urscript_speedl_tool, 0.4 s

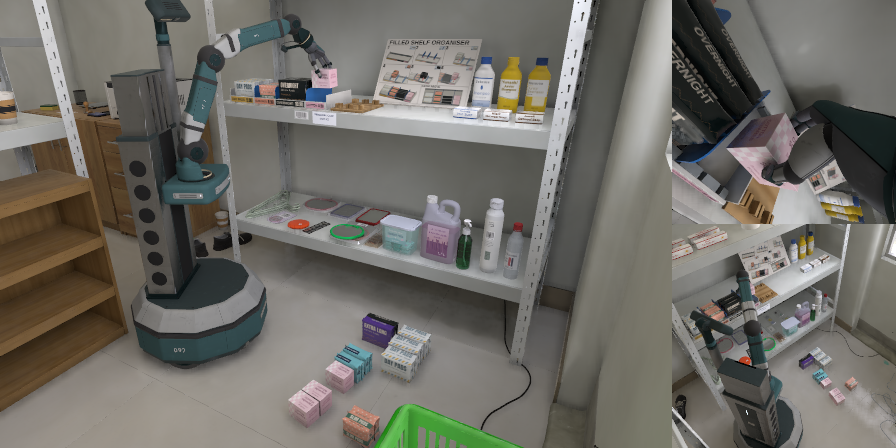R -53 176 1987, 36 91 -18, 50 -2 87, 52, tips 15 12 125, 21 79 125, 4 80 126. Base. Camera 1253, 0 40 92, 100 1 0

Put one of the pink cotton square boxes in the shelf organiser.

speedl(in_tool([0.031, 0.000, 0.040, 0.06, 0.05, -0.05]), a=5)
rq_move(123)
set_thumb([0.000, 0.000, 0.000])
set_index([0.000, 0.000, 0.000])
set_middle([0.000, 0.000, 0.000])
set_base([0.000, 0.000, 0.000])
